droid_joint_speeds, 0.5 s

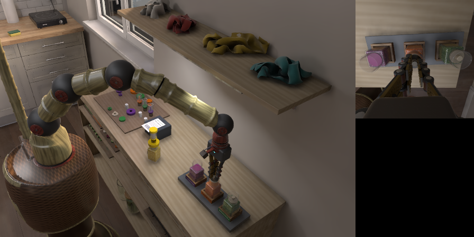R joints 46 39 21 60 1 60 -46, 549 -528 158, 1 1 -100, -1 -100 -1, 12. Torso joints 272. Base. Camera -130 -1107 1112, 50 63 -60, 79 -61 2

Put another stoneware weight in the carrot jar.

[0.00, 0.00, 0.00, 0.00, 0.00, 0.00, 0.00, 0.83, 0.000, 0.000, 0.000, 0.000]
